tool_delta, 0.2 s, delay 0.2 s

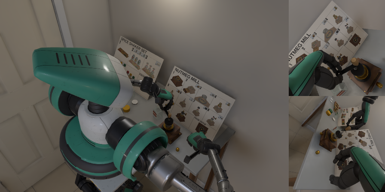R 245 1016 679, 23 95 20, -45 -8 89, 33, tips 15 23 124, 24 70 125, 6 71 125, -10 40 66, -22 39 59. L 109 985 921, 0 100 1, -94 0 -35, 11, tips 16 -33 124, 24 -59 126, 5 -60 125, -10 -43 56, -22 -42 51. Base. Camera 2051, 0 70 72, 100 1 0

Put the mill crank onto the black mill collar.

R500500500500500500499t500500500m500500499r500500500l501501499 L545493510500500487489t502483494i498509497m500509496r500501500l500500500 B500500500
